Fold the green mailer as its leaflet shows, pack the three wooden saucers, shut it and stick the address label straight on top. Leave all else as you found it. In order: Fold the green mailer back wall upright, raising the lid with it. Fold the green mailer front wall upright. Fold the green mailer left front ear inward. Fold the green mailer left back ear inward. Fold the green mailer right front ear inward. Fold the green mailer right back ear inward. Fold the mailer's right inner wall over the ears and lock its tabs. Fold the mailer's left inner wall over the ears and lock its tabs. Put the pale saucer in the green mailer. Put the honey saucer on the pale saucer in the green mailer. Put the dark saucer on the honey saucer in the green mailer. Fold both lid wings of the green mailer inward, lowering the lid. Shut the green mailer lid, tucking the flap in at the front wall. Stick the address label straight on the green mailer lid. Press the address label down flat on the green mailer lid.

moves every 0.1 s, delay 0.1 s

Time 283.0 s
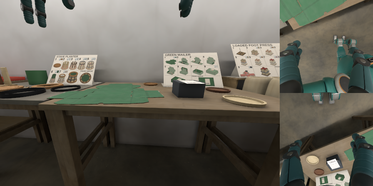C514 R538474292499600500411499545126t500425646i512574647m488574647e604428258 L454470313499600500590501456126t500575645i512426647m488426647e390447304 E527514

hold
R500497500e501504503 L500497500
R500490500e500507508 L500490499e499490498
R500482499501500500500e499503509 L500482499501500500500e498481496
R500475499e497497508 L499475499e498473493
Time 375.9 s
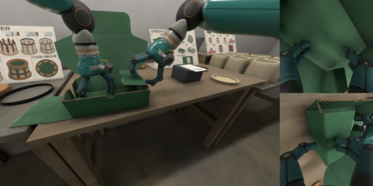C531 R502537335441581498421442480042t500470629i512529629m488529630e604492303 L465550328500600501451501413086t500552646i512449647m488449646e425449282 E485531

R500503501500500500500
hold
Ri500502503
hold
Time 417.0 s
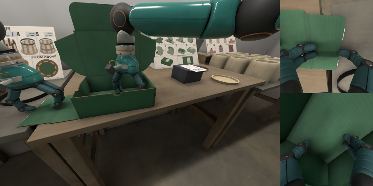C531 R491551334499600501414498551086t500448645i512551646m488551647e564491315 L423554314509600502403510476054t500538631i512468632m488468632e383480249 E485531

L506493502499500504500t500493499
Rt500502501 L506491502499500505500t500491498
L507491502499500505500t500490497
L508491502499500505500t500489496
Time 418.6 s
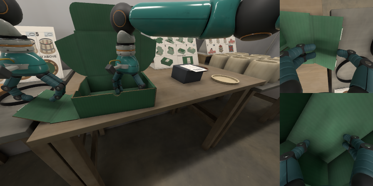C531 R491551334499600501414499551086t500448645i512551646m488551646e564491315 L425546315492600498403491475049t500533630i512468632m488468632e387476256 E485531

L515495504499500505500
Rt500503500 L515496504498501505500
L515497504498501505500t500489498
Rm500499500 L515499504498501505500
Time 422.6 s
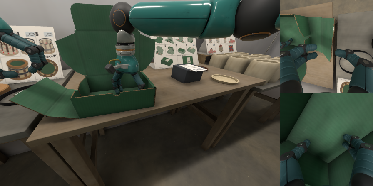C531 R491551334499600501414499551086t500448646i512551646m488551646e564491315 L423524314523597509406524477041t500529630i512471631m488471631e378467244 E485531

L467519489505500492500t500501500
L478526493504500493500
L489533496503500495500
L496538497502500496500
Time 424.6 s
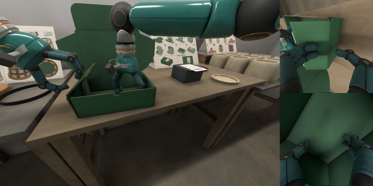C531 R491550334498600501414498551085t500448645i512551647m488550647e564491315 L453532319553581524420557481042t500530630i512471630m488471631e379480244 E485531

hold
hold
Rt500501501 L507512502501498500500
Rm500501500 L515522504503496502500
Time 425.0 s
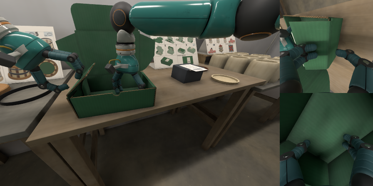C531 R491550334499600501414498551085t500448645i512551647m488550647e564491315 L453532319553581524420558481042t500530630i512470630m488471631e379480244 E485531

Rm500501500 L514527502503496507500i500501500
Rm500501500 L509525498503496511500
L506521496503496514500i500501501
Ri500502500 L503516496503497514500t500499500i500500501m500501500
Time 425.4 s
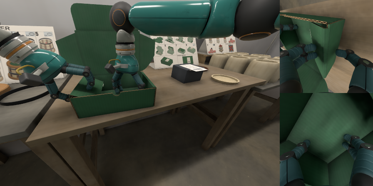C531 R491550334499600501414499551086t500448646i512552647m488550647e564491315 L458541320545584530417552479043t500530630i512470630m488471631e382484246 E485531

Rt500501500 L501509498502498511500t500496499i500503500m500503499
L498505498502498508500
Ri500501500 L497504498502498507500m500503499
L497504497501499507500i500503499m500503499
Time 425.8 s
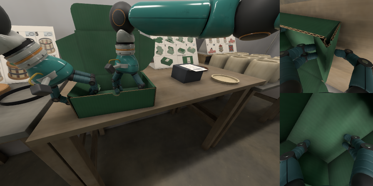C531 R491550334499600501414499551086t500448646i512552646m488550647e564491315 L458545318528589535410538477039t500527629i512469631m488472631e384484250 E485531

Rt500501500m500501500 L498503497501499508500t500499500i500503499
Ri500501501 L498503498501499510500t500498500i500504499m500504499
L498503498500499511500t500497499
Ri500500501 L497503498500499510500t500497499i500504499m500504499
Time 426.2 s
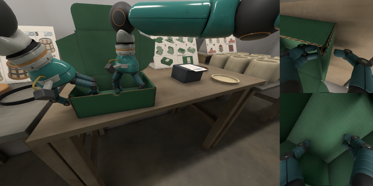C531 R491550334499600501414499551086t500448645i512552646m488550646e564491315 L457547317516591537406526477036t500526629i512471630m488474630e386485252 E485531

L497503498500499511500t500497499i500504499m500505499
Rm500502500 L498501498499499511500t500497499i500505499
L499501498499499511500t500497499i500505499m500505498
Ri500499501 L497501498499499511500t500496499i500505499m500506498
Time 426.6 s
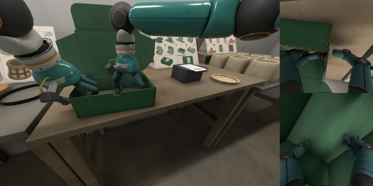C531 R491550334499600501414498551086t500448645i512552646m488550646e564491315 L456547316501593537404511475030t500522627i512474630m488476630e390484257 E485531

L497501498498499511500t500496499i500506498m500506498
R501506499 L497502499498499510500m500507498
R502493499m500501501 L497502499499499506500t500497499i500507498m500507498
R501478499i500499500e501486504 L497502499499500503500t500497499i500507498m500507498
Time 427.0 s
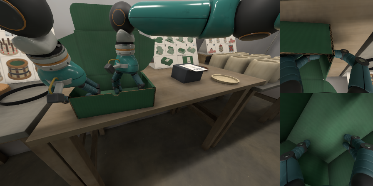C531 R491550334499600500414499551087t500449645i512552647m488552646e564491315 L455547315488593535404498474025t500518627i512475629m488478629e395483263 E485531

R497469499500497500500t500503500i500497500m500496500e499481505 Lt500496499i500506499m500506499
R495472499500493501500t500507500i500495500m500492500 Lt500494499i500506499m500506499
R493480499500487503500t500501500i500499500m500500499 Lt500493498i500506499m500506498
R490486500501483504500t500505500i500495500m500498500 Lt500492497i500507499m500507498
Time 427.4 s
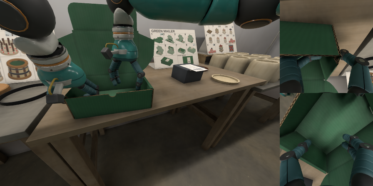C531 R490540333499600500411499546081t500451646i512550647m488549647e564485316 L454547315486593535404495474020t500518627i512479629m488482629e396483263 E485531

R489489500501482504500t500497500i500500499m500501500 Lt500491496i500508498m500508497
R488489499501481504500t500499500i500498500m500496500 L500501500t500491496i500508497m500509497
R489489499501481504500t500497500m500499500 Lt500491496i500509496m500510496
R489489499501481504500t500499500 Lt500490496i500510496
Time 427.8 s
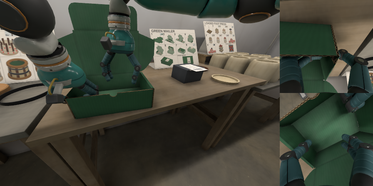C531 R485534333492600501402492518078t500452646i512547647m488547647e563483317 L454547315486593535404495474016t500515627i512481630m488483630e396483263 E485531

R489489500501481504500t500504500i500496500m500498500 Lt500490495m500511495
R488490500500481504500t500500499i500500499m500499500 Lt500489495i500510496m500511495
R487490500500482504500t500503500i500498500m500497500 Lt500489494i500511495m500512494
R485491499501484504500t500499500i500501500m500499500
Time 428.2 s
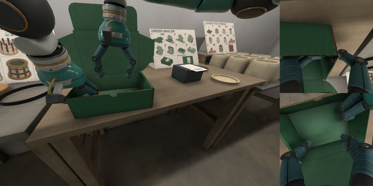C531 R480529333486599499401486490075t500453645i512545647m488546647e561481317 L454547315486593535404495474015t500515627i512482630m488484630e395483263 E485531

R480495497501489503500m500501500 Lt500488493i500512494m500513493
R474499496500494502500m500501500
R469501495
R468502495 Lt500487494i500513494m500514493
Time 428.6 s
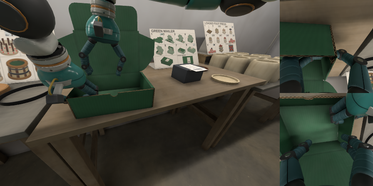C531 R470527331482598497405482476076t500453646i512545647m488546647e555480317 L454547315486593535404495474013t500514626i512483630m488484630e395483263 E485531

R480502497
R493501499
Lt500487493i500514492m500515491
hold
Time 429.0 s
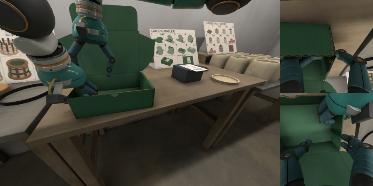C531 R463527330482598497405482476076t500453646i512545647m488546647e546479316 L454547315486593535404495474011t500512627i512484631m488485631e395483263 E485531

hold
hold
R500500499
L500501499
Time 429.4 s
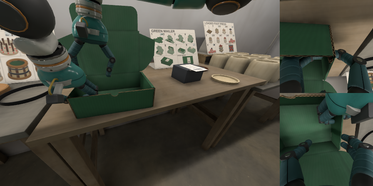C531 R463527330482598497405482476076t500453646i512545647m488546647e546479316 L454547315486593535404495474011t500512627i512484630m488485631e395483263 E485531

hold
R500500500
hold
hold
R499508499500501499500
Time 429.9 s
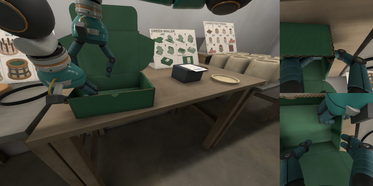C531 R463527330482598497405482476076t500453646i512545647m488546647e546479316 L454547315486593535404495474010t500512626i512484630m488485631e395483263 E485531

R498516499
R499517499
R501513500e502503500
R502511500 Lt500488495m500516491
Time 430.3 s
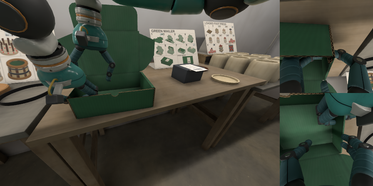C531 R463531329483599497404483477076t500453646i512545647m488546647e546482315 L454547315486593535404495474010t500512626i512484630m488485631e395483263 E485531

R503511501
R503514501
R503515501 Lt500488494i500511493m500514491
R503515501
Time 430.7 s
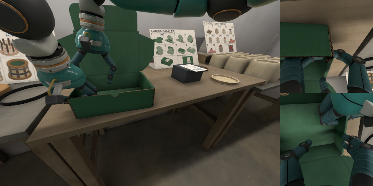C531 R463534330480598497405480477077t500453646i512547646m488547646e547482316 L454548315485593535404495474005t500510626i512488628m488489630e395483263 E485531

R502514501501501496500m500498501
Ri500498502
Ri500497502m500497501
Lt500489495i500509495m500513492
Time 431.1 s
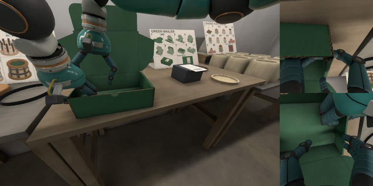C531 R463534330479598497405479477078t500453646i512548645m488548646e549483316 L454548315485593535404495474005t500510626i512488628m488489630e395483263 E485531

Rm500496501 L502502501t500493498i500506497m500510494
Ri500496503 L502503501t500496499i500504498m500508495
L502504501t500497501i500502499m500507496
Ri500496503m500495502 L501505500t500498501i500501500m500506497
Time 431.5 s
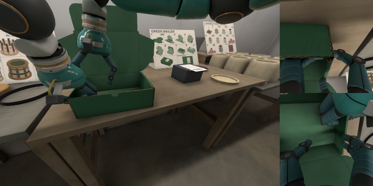C531 R463534330478598497405478477078t500453646i512547646m488547646e549483316 L454548315486593535404495474005t500511627i512489629m488489630e395484263 E485531

Rm500495501 L501506500t500499501m500504497
Ri500495502 L501506501i500499501m500503498
L501505501500501500500
Rm500499500 L500505500t500498500m500502500
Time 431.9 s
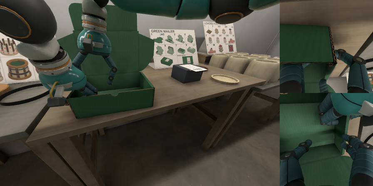C531 R463534330479598497405479477076t500453646i512547647m488544647e548483316 L454549315486593535404495474006t500512629i512488629m488490628e395484263 E485531

Rm500502499 L500506500m500501500
Ri500495502 L500506501
Ri500494502 L500505501t500498499m500501500
L500505501
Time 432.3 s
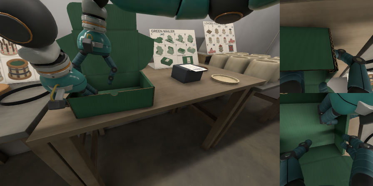C531 R463534330479598497405479477077t500453646i512548647m488545647e548483316 L454550315486593535403495475007t500512629i512488629m488490629e395485263 E485531

Ri500493502m500501500 Lm500500501e500498501
hold
Ri500492502
hold
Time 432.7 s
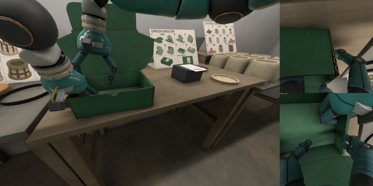C531 R463534330479598497405479477077t500453646i512548647m488545647e548483316 L454551315486593535403495475007t500512629i512488629m488489629e395485263 E485531

Ri500492501 Lt500498499
Ri500492501 Lt500497499m500501500
Ri500492501 Lt500498499
L500500501t500499500
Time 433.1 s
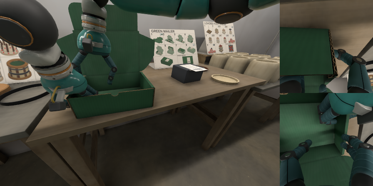C531 R463534330479598497405479477076t500453646i512546646m488545647e548483316 L454551315486593535403495475007t500512629i512488629m488489630e395485263 E485531

L501498501t500501500i500499500m500499500
L500496501t500503500i500498500m500498500
L500494501t500500499i500499500m500500499
L500492501t500501500i500498500m500498500
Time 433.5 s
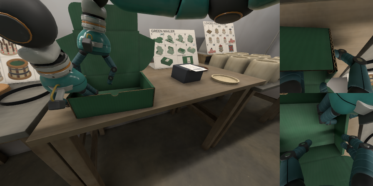C531 R463534330479598497405479477076t500453646i512546646m488545647e548483316 L454550315486593535403495475010t500514629i512487629m488488630e395484263 E485531

L500493501t500507501i500494500m500494500
L499496501t500509501i500494501m500493501
Lt500507500m500494501
L499501501t500503500
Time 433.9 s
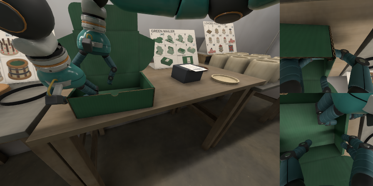C531 R463534330479598497405479477076t500453646i512546646m488545647e548483316 L454547315486593535403495475021t500521630i512482630m488483630e395483264 E485531

hold
Ri500493502 Lt500499500m500499500
hold
hold
Ri500492502 L499501502i500499500
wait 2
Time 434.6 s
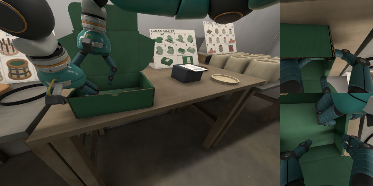C531 R463534330479598497405479477076t500453646i512546646m488545647e548483316 L454547315486593535403495475024t500521630i512481630m488480630e395483264 E485531

hold
L501488496500503493500t500503500i500497500m500497500
L501476491500505486500t500504500i500496500m500496500
R502512500i500492502 L498475490497504486500t500505500i500495500m500495500
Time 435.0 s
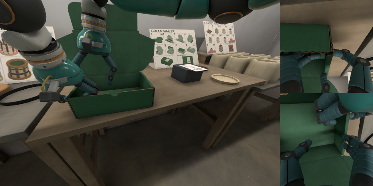C531 R463534330479598497405479477076t500453646i512546646m488545647e548483316 L455544314493593536403501477026t500522630i512479630m488479630e393482262 E485531

L496482493494503490500i500497500
L496485495493502493500t500505500i500495500m500494500
L494486495492501495500t500503500i500497500m500497500
L493487495492501495500t500506500i500494500m500494500
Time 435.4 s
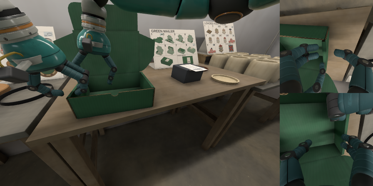C531 R463534330479598497405479477076t500453646i512546647m488545647e548483316 L454536310507596528403513480037t500527629i512474630m488474631e386476255 E485531

L493488496492501495500t500502500i500498500m500498500
L492491497492500497500t500506503i500493503m500493503
L492495499492500498500t500502500i500498500m500498500
L491498501492500499500t500505505i500492507m500493507
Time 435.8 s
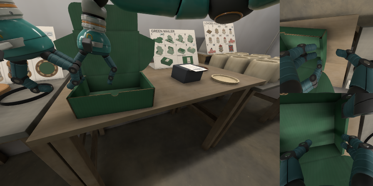C531 R463534330479598497405479477076t500453646i512546647m488545647e548483316 L451531308513598517404516479047t500532631i512469632m488469632e384473253 E485531

L491500501492500500500t500505505i500495506
L491502501492500500500t500507509i500495507m500495507
L491502501493500500500i500496506m500496506
L494502501496500500500i500497504m500497504
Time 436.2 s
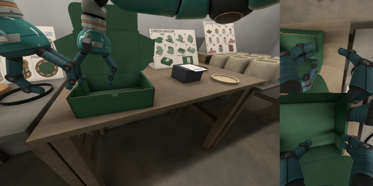C531 R463534330479598497405479477076t500453646i512546647m488545647e548483316 L447531307514599505404514477060t500539638i512462639m488462639e384472254 E485531

hold
hold
hold
L499506500500498500500t500501502i500499502m500499502
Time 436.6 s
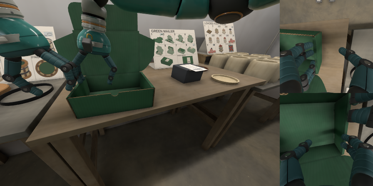C531 R463534330479598497405479477076t500453646i512546647m488545647e548483316 L446531307513599503404514477064t500540640i512459642m488460642e384472254 E485531

L499512499500497500500
R501511500501500495500 L499514500t500501502
R500510500501499495500 L500511501t500501500e501502501
R499508499501498496500i500492501 L500510501t500501500
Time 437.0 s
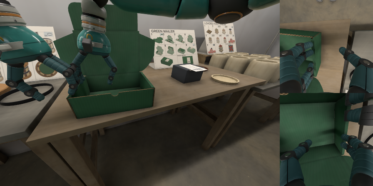C531 R464535330480598497405480477075t500453646i512543648m488545647e548483316 L447534307514599504404515475066t500542642i512458643m488459643e384473253 E485531

R497501499i500501499 Lm500499501
R497500499i500506499m500504500 Lm500498502
R498500499500499499500i500507499m500505500
Rm500505500 L498506500m500499502
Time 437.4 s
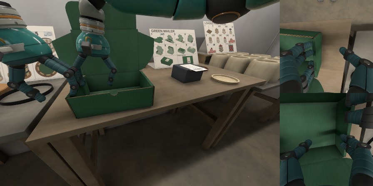C531 R463536329482598497405482475074t500453646i512542647m488544647e547483315 L447535307514599504404515475068t500543642i512458644m488458643e384473253 E485531

Rm500501500
Lm500501500
R500501500 Lm500501499
L501500499
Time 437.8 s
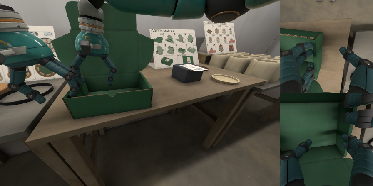C531 R463536329483598497405483475077t500453646i512545647m488547646e546483315 L447536307513599504404514475068t500543642i512458644m488458644e384473253 E485531

Rm500499500
hold
hold
R500494500 L499496500
R501486500 L498490499t500501502i500499502m500499502
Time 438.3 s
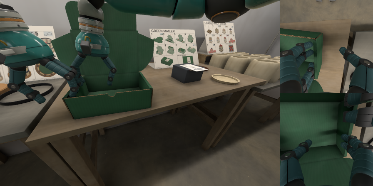C531 R463536329483598497405483475076t500453646i512545647m488546646e546483315 L447536307513599504404514475067t500543642i512458644m488459643e385473253 E485531

R505477501 L496483499
R511475501t500499500i500502500m500501500 L494480498t500504503i500496503m500496503
R521478501501500500500 L491477498t500503502
R531485499502500499500t500497500i500503500m500503500 L490477497i500498501
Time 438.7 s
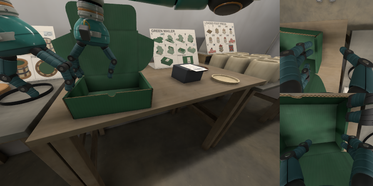C531 R464528329483598497405483475076t500453646i512545647m488546646e548479316 L446530307513599504404514475070t500544644i512457645m488457645e383470252 E485531

R537491499502500499500 L494485498
R540494498502500499500t500496500i500504500m500504500
R541496498502501498500
R539495498503501498500e536494498
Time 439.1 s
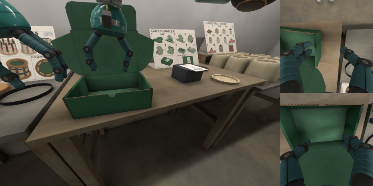C531 R480522329483599501405484474082t500450646i512548647m488549647e563477318 L443523306513599504404514475076t500547646i512454647m488454647e382467250 E485531

R524497498e523494498
R508499499
hold
L499500500
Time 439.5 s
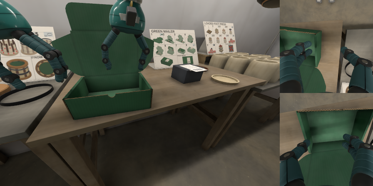C531 R491521329485599504404486474086t500448646i512551647m488550647e573476318 L443523306513599504404514475076t500547646i512454647m488454647e382467250 E485531

hold
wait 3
L500500500
hold
hold
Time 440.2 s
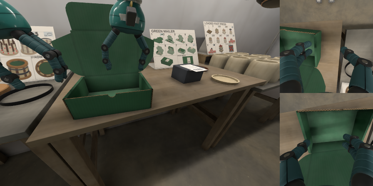C531 R491521329485599503404487475086t500448646i512551647m488550647e573476317 L442523305513599504404514475076t500547646i512454647m488454647e382467250 E485531

R491510508507498498500
R482521515514497496500
R478525518517496495500
R479525518518496495500
